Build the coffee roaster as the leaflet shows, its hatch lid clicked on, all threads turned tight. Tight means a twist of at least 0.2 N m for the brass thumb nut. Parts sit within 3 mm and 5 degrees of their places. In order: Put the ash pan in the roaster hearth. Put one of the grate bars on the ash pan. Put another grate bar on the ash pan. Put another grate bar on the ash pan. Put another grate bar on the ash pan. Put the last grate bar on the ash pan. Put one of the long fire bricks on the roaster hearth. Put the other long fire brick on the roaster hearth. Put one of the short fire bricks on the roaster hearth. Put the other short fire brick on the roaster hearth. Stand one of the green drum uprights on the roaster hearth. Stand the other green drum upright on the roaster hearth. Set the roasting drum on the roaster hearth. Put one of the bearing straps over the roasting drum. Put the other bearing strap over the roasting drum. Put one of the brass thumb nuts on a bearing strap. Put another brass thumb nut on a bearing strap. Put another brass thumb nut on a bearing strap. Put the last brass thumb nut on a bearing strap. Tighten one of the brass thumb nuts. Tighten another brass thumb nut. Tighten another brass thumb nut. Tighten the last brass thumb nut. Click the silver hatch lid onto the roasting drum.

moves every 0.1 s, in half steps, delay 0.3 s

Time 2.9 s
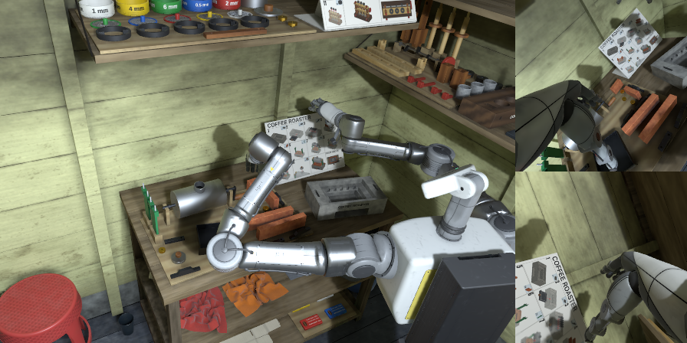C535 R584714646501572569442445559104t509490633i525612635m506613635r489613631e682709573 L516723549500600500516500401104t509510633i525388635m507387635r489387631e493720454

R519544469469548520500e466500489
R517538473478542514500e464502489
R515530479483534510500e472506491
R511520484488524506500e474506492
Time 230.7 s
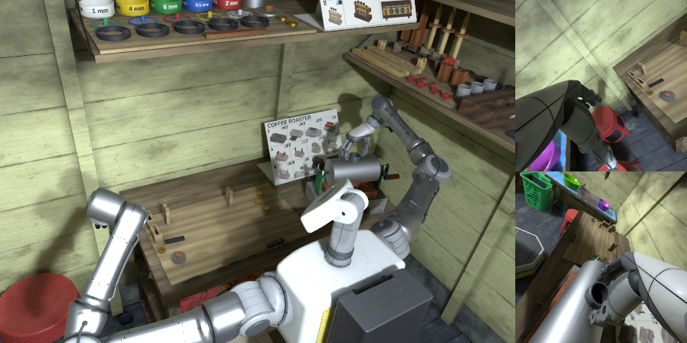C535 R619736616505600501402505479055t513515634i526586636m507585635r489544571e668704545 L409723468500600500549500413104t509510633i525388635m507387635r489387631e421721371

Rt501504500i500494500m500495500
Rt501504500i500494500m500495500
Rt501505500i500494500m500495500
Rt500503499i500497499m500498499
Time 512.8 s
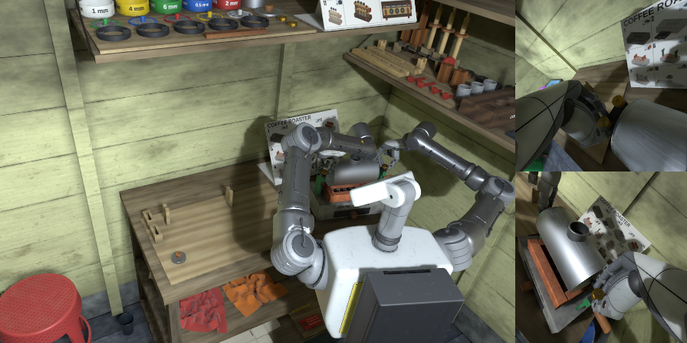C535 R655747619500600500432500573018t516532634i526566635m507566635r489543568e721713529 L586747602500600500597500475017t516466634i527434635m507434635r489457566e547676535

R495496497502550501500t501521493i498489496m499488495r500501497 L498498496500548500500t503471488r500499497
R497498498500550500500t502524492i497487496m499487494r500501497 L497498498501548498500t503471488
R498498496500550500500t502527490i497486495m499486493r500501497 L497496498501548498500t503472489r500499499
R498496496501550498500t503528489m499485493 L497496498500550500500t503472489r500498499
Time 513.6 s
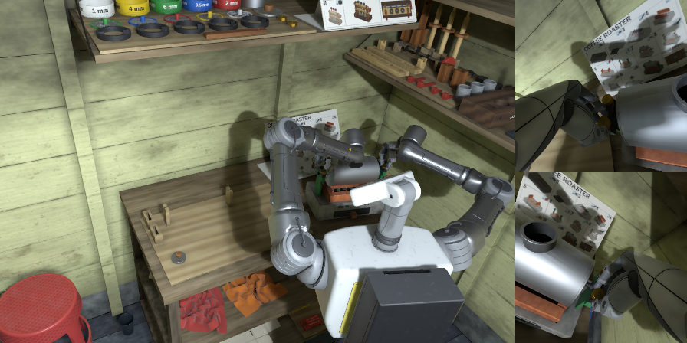C535 R655747619500600500493500600016t516533634i526566635m505565635r489545562e720714531 L586747602499600500562501422016t516466634i527434635m506434635r489453560e530670533

Rt502528489 L497496498500520500500t502472489
Rt502528489 L500498497t502472489
Rt501525491i497488496m501488495 Lt502472489
Rt501519494i497491497m501491496r500500499 Lt502472489
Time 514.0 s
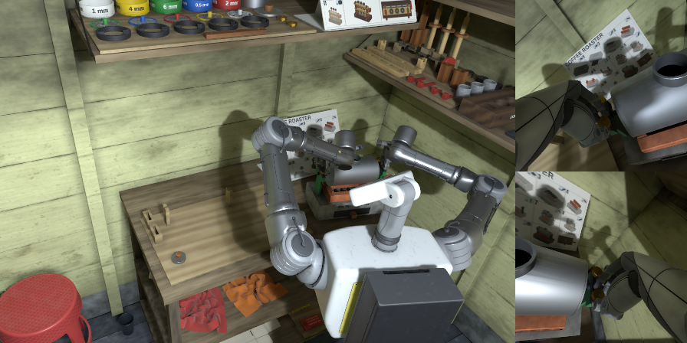C535 R655747619500600501520499598016t516533634i527565635m505565635r489547561e716715534 L586747602500600500540500408016t516466634i527434635m506434635r489453560e522670532

Rt500519494 Lt502472489
Rt500519494 Lt502472489
R498496496500502500500t501520494 Lt502472489
R498496496500512500500t501520494 L498496499501512498500t502472489
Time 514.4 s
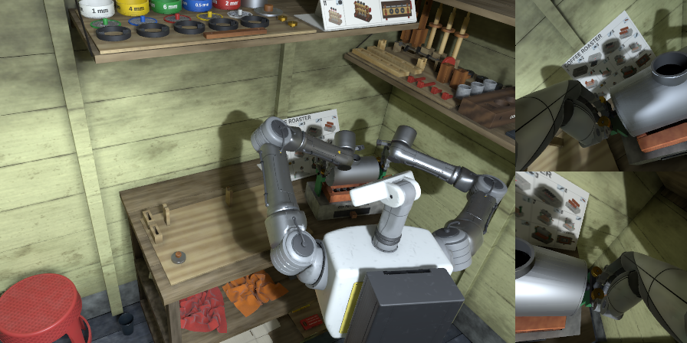C535 R655747619500600500520500598017t516532634i526566635m506565635r489547560e716715534 L586747602500600500540500408016t516466634i527434635m506434635r489453560e522670532

R497496498500524500500t500520494e480496518 L498496499501526498500t502472489
R497496498498530499500t501522492i498489496m500489495 L498498496500532500500t502472489
R498498496498532499500t501525490i498487495m500488494 L498498496500534500500t502472489e473504496
R498498496500534500500t502528489i497486495m500487494 L500498497500536500500t502472489i496515494
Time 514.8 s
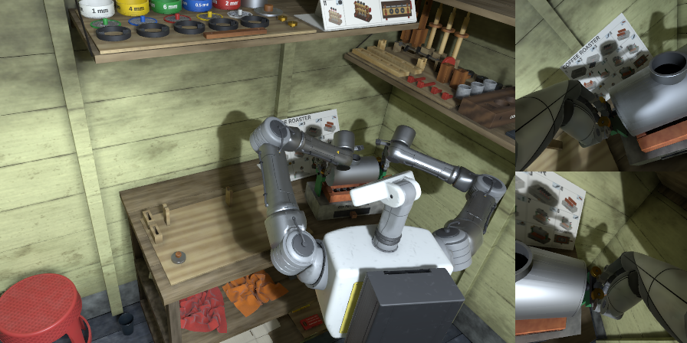C535 R655747619500600500529500596017t516532634i526566635m506565635r489547560e714715536 L586747602500600500532500405016t516466634i527434635m505434635r489453560e519671532

R497496498501534498500t502528489 L498496499501536498500t502472489m501512495
R497496498501524498500t502528489m499486493 L498496499501526498500t502472489
Rt502528489 Lt502472489i498516494
Rt502528489 L501498496t501472489
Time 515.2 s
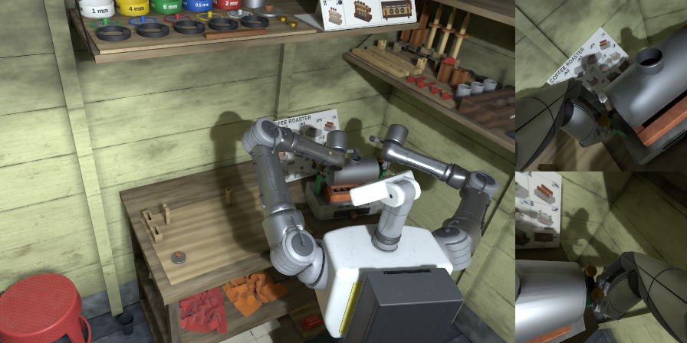C535 R655747619500600500551500586017t516533634i526566635m507565635r489547560e709715539 L586747602500600500507500400016t516466634i525433635m505434635r489453560e513672531

R500496497500502500500t501528489 Lt501472489m500514494
Rt501528489 Lt501472489
Rt501528489 Lt501472489
Rt501528489 Lt501472489
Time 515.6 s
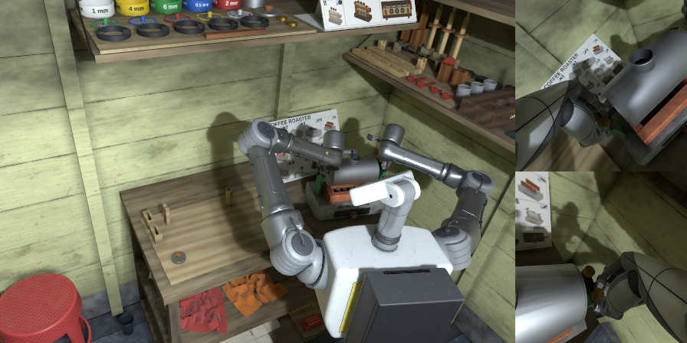C535 R655747619500600501555499584016t516533634i526566635m506565635r489547560e708715540 L587747602500600501503501400017t516466634i526434635m507432635r489453560e512672530

R498496496t501528489 Lt501472489
R498494496t501528489 Lt501472489i497514495m500515493
Rt501528489 L496496495t501472489
Rt501528489 Lt501472489
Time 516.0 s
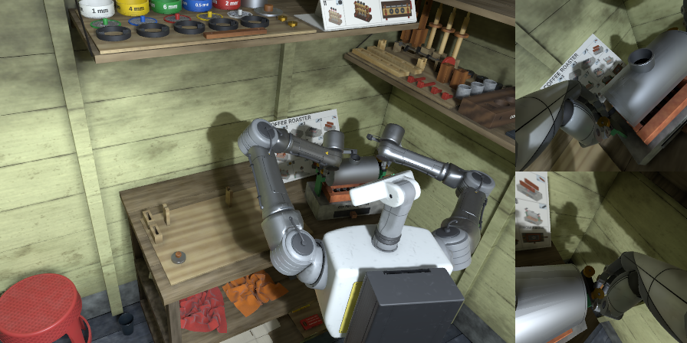C535 R655747619500600501555499583016t516533634i526566635m506565635r489547560e708715540 L587747602500600501503501400017t516466634i526434635m506432635r489453560e512672530

Rt501528489 Lt501472489
Rt501528489 Lt501472489
Rt501528489 Lt501472489
Rt501528489 L497496498500510500500t501472489
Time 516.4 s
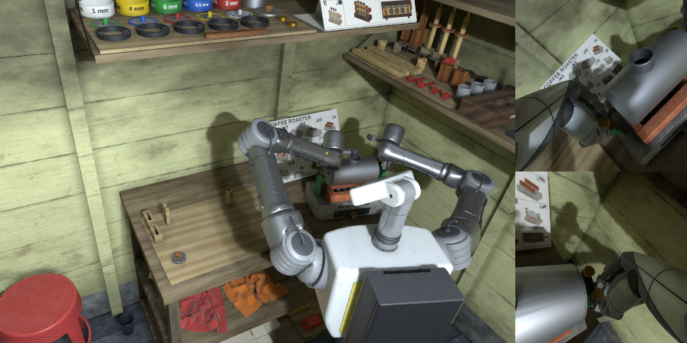C535 R655747619500600501555499583016t516533634i526566635m506565635r489547560e708715540 L586747602500600501503501400017t516466634i525434635m506432635r489453560e511672530

Rt501528489 L497496498500524500500t500472489
Rt501528489 L495496497500532500500t500472489
Rt501528489 L495498497500534500500t500472489
Rt501528489m500487494 L497498498500534500500t500472489e483508496
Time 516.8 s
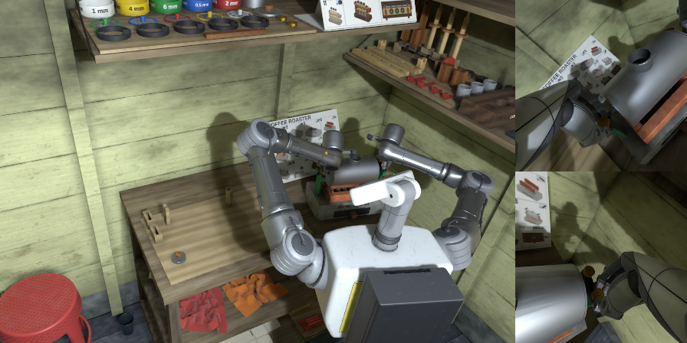C535 R655747619500600501555499583016t516533634i526566635m506565635r489547560e708715540 L587747602500600501495501400017t516466634i525433635m506432635r489453560e510672530

Rt501528489i497485494 L497496498500534497500t500472489i498516494
Rt501528489m500486494 L498496496500526497500t499476491i498515495m500510496
Rt501528489 Lt499479493i499513496m500507497
Rt501528489 Lt499476491i498515495m500508496
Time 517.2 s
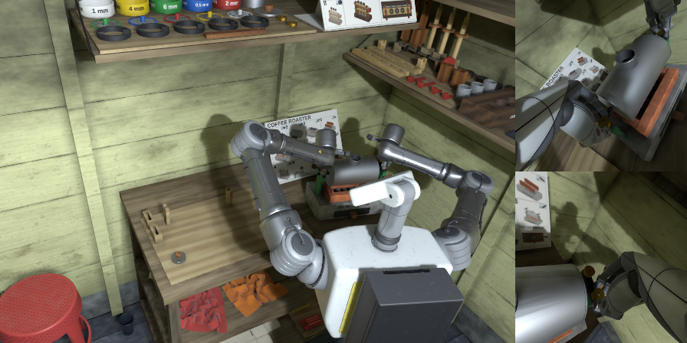C535 R655747618500600501555499583016t516533634i526566635m506565635r489547560e708715540 L586747602500600501474500403017t516466634i525432635m507434635r489453560e506673529

Rt501528489 Lt500473490i498517494m500510496
Rt500528489 Lt500472489m499511495
Rt500528489 Lt500472489
Rt500516495i498492497m499492496 Lt499484495i498510497m500506497
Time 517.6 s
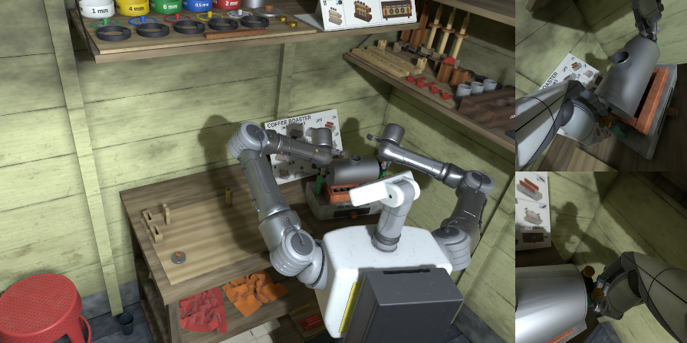C535 R655747619500600501555499583017t516533634i526566635m507565635r489547560e708715540 L586747602501600500466501406016t516466634i526432636m507435635r489453560e504674528

Rt500501500i500499500m500499500 Lt500499500i499501500m501500500
Rt500499500i500501500m500501500 Lt500501500i500499500m501499500
Lm500499500
Rt500500499i500501500m500501500 Lt500500499i500499500m500499500
Rt500499500 Lt500501500
Rt499496500i500504500m500504500 Lt499504500i500496500m500496500
